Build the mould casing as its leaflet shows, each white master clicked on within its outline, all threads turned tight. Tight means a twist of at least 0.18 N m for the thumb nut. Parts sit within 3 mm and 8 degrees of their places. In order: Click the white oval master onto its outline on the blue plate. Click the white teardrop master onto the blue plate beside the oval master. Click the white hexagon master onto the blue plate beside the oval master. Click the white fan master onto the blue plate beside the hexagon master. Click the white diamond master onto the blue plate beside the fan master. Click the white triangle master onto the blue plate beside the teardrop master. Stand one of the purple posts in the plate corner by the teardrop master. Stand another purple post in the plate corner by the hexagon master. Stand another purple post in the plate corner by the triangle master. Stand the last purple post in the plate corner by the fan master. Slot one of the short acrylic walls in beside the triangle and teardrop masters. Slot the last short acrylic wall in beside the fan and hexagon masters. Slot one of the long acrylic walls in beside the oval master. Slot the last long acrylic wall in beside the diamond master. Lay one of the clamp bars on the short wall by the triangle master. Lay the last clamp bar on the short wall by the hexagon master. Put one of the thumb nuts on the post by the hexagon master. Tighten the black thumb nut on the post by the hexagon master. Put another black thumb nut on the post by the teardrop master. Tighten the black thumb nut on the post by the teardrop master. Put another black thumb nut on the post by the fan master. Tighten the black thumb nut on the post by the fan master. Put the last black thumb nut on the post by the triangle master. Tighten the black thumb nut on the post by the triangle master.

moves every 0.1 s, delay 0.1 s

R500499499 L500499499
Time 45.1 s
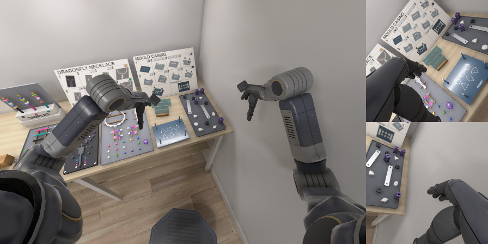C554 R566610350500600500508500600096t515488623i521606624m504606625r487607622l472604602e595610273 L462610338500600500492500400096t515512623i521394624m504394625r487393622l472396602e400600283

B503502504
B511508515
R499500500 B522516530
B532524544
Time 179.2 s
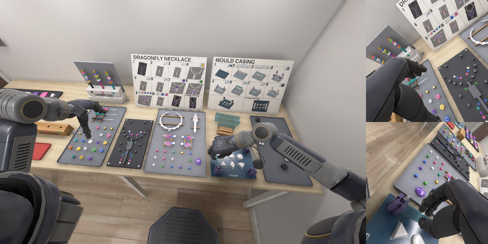C554 R539653314496600504400495505008t515535624i524558625m507558625r490541556l478542551e617596256 L417610328500600499492499400096t515512623i521394624m504394625r487393622l472396602e391607246

Rr500499506l500498505
R501493501500502500500r500500505l501498505
R503483503500505500500r500500503l500499503
R506477509500512500500r500500502l500500502
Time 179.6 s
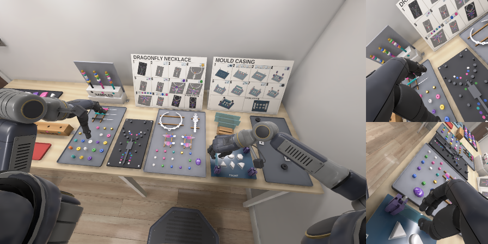C554 R539651314496600504400495507011t515534624i524560625m507560625r490541561l479539556e618595256 L417610328500600499492499400096t515512623i521394624m504394625r487393622l472396602e391607246

R509477517500520500500r500500502l500500502
R511482522500525501500r500500502e505491497
R512489525500528501500r500500502l500500502
R513496527499530501500r500500502
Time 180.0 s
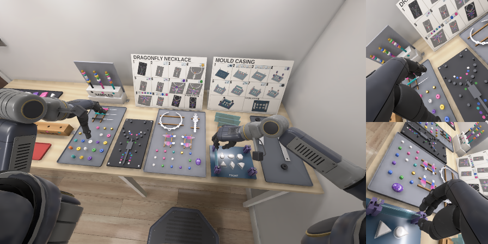C554 R542643321497600505406495533011t515534624i524560625m507560625r490541563l479539558e620591254 L417610328500600499492500400096t515512623i521394624m504394625r487393622l472396602e391607246

R513500527500530501500l500500502
R512503526500530501500r500500501
R511504525500530501500
R511505526500529500500
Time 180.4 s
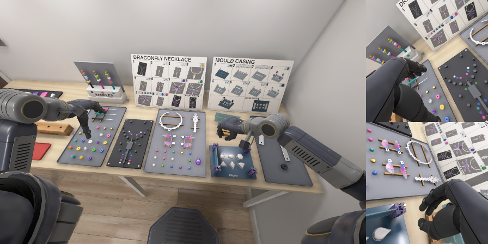C554 R548643335498600505434494575011t515534624i524560625m507560625r490541565l478539560e619593254 L417610328500600499492499400096t515512623i521394624m504394625r487393622l472396602e391607246

R512505527500530500500
R512505527501531500500
R512506526501530500500e481519515
R512506526500530500500e481515518
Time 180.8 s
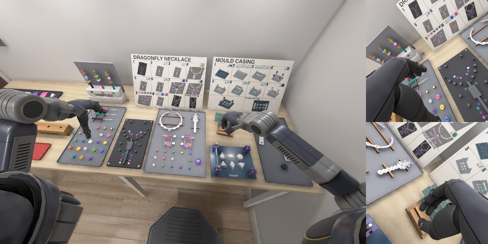C554 R554645347499600506474494596011t515534624i524560625m507560625r490541566l478539560e613601258 L417610328500600499492499400096t515512623i521394624m504394625r487393622l472396602e391607246

R512506526500530500500e479513521
R511505524501527500500e480510522
R510505521501524500500e482506521
R507503513500517500500
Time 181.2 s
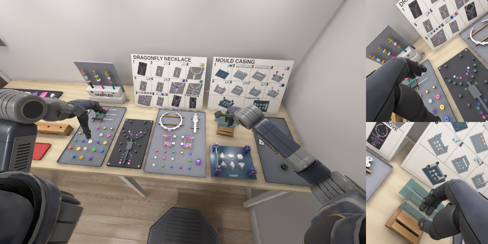C554 R559647359501600507516493598011t515534624i524560625m507560625r490541566l478539560e605606267 L417610328500600499492499400096t515512623i521394624m504394625r487393622l472396602e391607245

R503501504
hold
hold
hold
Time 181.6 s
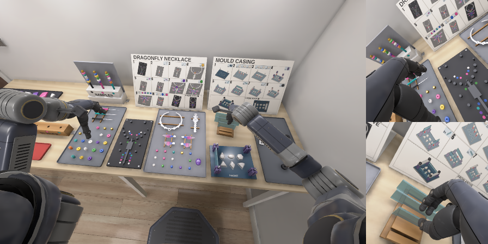C554 R560648361502600506527493596011t515534624i524560625m507560625r490541566l478539560e602607270 L417610328500600499492500400096t515512623i521394624m504394625r487393622l472396602e391607245

hold
R499508500501499500500
R499515500501497499500
R500515499
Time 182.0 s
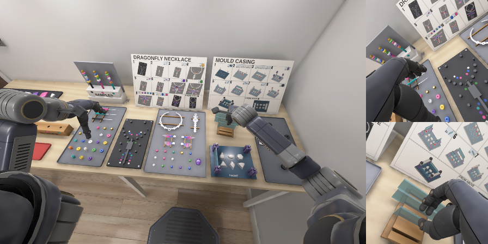C554 R560650361502600507525493596011t515534624i524560625m507560625r490541566l478539560e601608270 L417610328500600499492499400096t515512623i521394624m504394625r487393622l472396602e391607245

R501511498500499500500
R500506498
hold
R500500499
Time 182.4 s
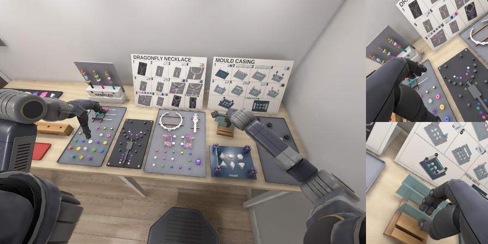C554 R560655361502600507524493597011t515534624i524560625m507560625r490541566l478539560e601609269 L417610328500600499492499400096t515512623i521394624m504394625r487393622l472396602e391607245

Rt500503500i500496500m500496500
Rt500504500i500495500m500495500
Ri500495500m500495500
Rt500503500i500495500m500495500
